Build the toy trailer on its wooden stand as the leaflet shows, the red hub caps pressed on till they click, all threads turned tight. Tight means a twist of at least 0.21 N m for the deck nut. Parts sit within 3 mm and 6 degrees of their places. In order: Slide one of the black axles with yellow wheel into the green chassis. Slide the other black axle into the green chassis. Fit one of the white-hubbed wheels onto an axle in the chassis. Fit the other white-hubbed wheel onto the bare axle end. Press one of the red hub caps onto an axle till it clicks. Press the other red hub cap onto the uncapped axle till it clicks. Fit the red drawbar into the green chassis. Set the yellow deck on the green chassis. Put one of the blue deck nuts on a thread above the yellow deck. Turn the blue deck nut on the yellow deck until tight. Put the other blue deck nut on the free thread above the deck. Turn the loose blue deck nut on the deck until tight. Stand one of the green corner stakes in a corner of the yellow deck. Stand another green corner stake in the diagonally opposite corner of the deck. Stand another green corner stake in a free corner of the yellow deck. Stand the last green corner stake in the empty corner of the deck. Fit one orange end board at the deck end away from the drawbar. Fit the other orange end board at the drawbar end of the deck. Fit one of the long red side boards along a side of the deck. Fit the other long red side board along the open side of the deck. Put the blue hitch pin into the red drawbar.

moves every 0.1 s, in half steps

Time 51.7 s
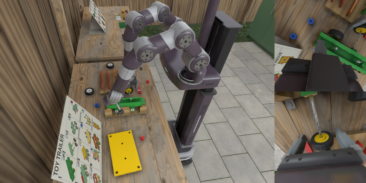C543 R491720485500600505401501484094e499594486 L462705441473582551588499548000e510596419

hold
hold
R502500500500500500495
hold
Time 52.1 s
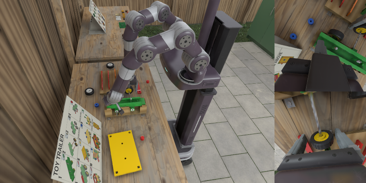C543 R491720485500600505401501484089e499594487 L462705441473582551588499548000e510596419

R502500502500500500495
hold
R502498500500500500495
R502498500
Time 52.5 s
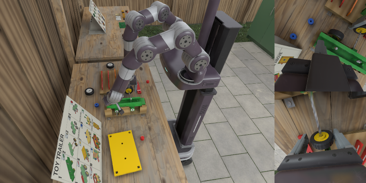C543 R491720485500600506401501484079e499594487 L462705441473582551588499548000e510596419

R502498500500500500495
hold
R502498502500500502495
hold
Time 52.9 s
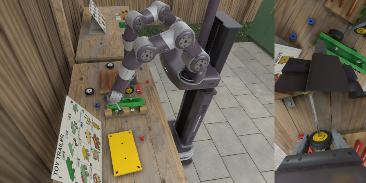C543 R491720485499600505401500484069e500594487 L462705441473582551588499548000e510596419

R502500502500500500495
hold
hold
hold
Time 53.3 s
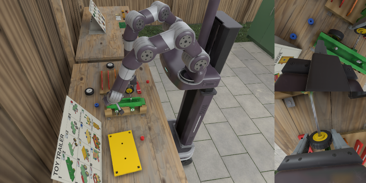C543 R491720485500600506401501484068e500594487 L462705441473582551588499548000e510596419

R503498484500502500490
R505496466500502500490
R508496455500500500490
R509496451
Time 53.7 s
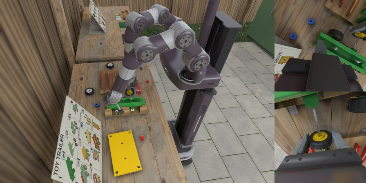C543 R492720480500600507401501484067e500593482 L462705441473582551588499548000e510596419

R507498448
R507498446
R509500451
R509500457
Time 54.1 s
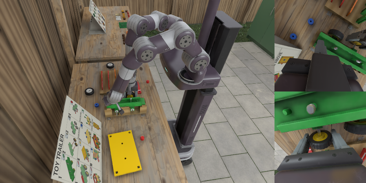C543 R494719468500600507401501484067e502593474 L462705441473582551588499548000e510596419

R509500467
R507500475
R505502487
hold
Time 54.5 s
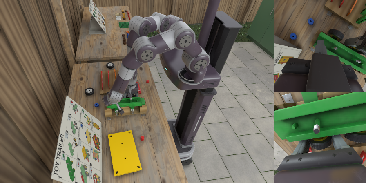C543 R494719464500600507401501484067e505594471 L462705441473582551588499548000e510596419

hold
R502502502498500502515
hold
R502502502498500500500
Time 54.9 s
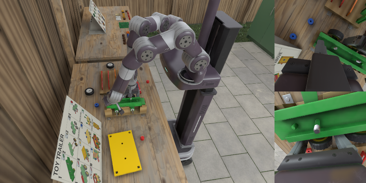C543 R494719464499600506401500484082e505594471 L462705441473582551588499548000e510596419

hold
R502494502 L502498502500502500540
R502472500 L502480502497504503540
R502454500 L502460500495508505540
